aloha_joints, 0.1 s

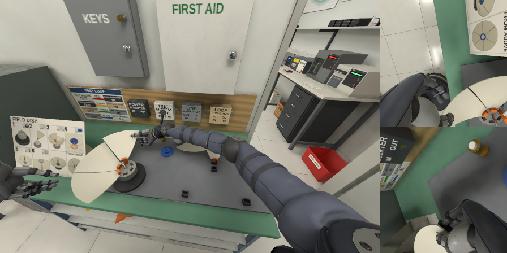R joints 69 11 -78 57 -87 30 -64, 711 112 1012, 19 98 -1, 48 -10 -87, 0, tips 15 39 124, 24 51 125, 5 52 125, -10 43 55, -22 42 51. L joints 62 70 -53 87 -77 95 -69, 507 365 1050, 4 -86 -50, 9 -50 86, 26, tips 15 -26 125, 23 -68 126, 7 -67 125, -10 -40 66, -21 -39 60. Torso joints 744. Base. Camera 133 -25 1470, 76 -24 -61, -30 -95 0
[1.076, 1.216, -0.930, 1.510, -1.351, 1.651, -1.203, 0.27, 0.015, -0.026, 0.125, 0.023, -0.068, 0.126, 0.007, -0.067, 0.125, -0.010, -0.040, 0.066, -0.021, -0.039, 0.060, 1.206, 0.195, -1.364, 0.996, -1.521, 0.522, -1.117, 0.00, 0.015, 0.039, 0.124, 0.024, 0.051, 0.125, 0.005, 0.052, 0.125, -0.010, 0.043, 0.055, -0.022, 0.042, 0.051, 0.744, 0.000, 0.000, 0.000]

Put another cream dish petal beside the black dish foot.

[1.076, 1.216, -0.930, 1.510, -1.351, 1.651, -1.203, 0.27, 0.015, -0.026, 0.125, 0.023, -0.067, 0.126, 0.006, -0.068, 0.125, -0.010, -0.041, 0.066, -0.021, -0.039, 0.059, 1.195, 0.191, -1.360, 0.985, -1.516, 0.518, -1.134, 0.00, 0.019, 0.057, 0.117, 0.022, 0.043, 0.121, 0.005, 0.043, 0.120, -0.010, 0.043, 0.056, -0.022, 0.042, 0.051, 0.744, 0.000, 0.000, 0.000]
